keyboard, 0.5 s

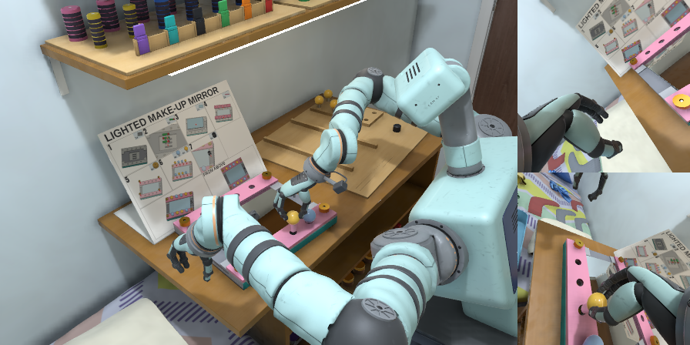R 50 663 800, 0 100 0, -100 0 5, 23, tips 13 22 104, 18 57 105, 3 58 105. L -151 618 590, 1 100 0, 84 0 -54, 42, tips 12 -12 104, 18 -66 105, 3 -67 105. Base. Camera 754, -3 56 83, 100 5 0

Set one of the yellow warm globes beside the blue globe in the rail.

R> d1 w1 x15 L> x1
